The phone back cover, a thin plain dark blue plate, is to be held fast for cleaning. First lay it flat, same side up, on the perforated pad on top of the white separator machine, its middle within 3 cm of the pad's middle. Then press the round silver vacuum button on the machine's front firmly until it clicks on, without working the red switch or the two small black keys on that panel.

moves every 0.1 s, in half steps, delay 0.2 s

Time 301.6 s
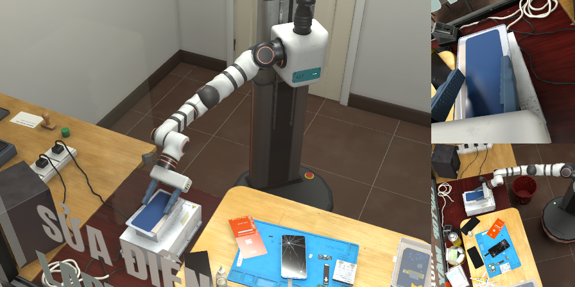C541 R437803531456550425414500551071e485775635

R504498502500500500510
hold
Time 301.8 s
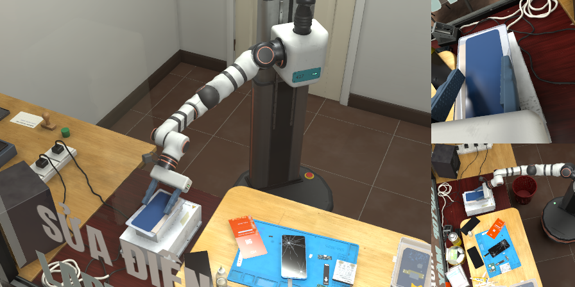C541 R438803531456550425414500551071e485775635

R502496504
R500494504
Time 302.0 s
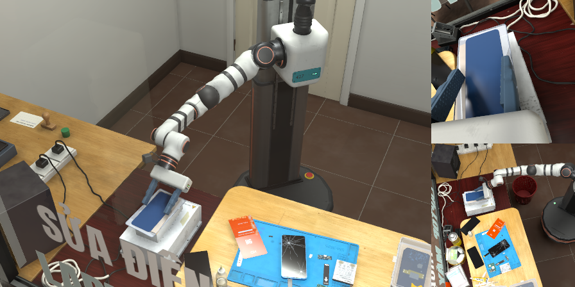C541 R438803531456550425414500551077e485775635

R498494506
hold
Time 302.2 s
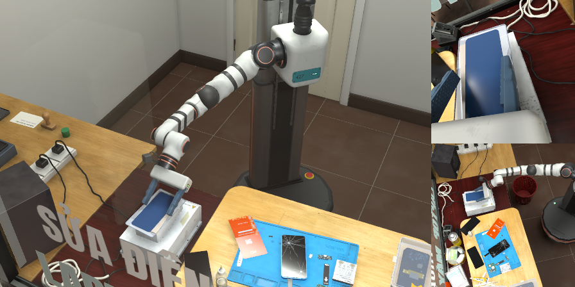C541 R437803531456550425414500551081e485775635

hold
R502498502
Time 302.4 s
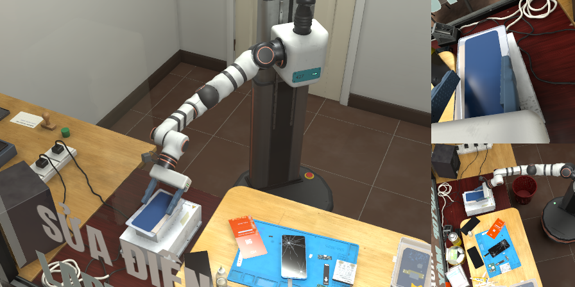C541 R437803532456550425414500551081e485775635

hold
hold
R504492502e502494498
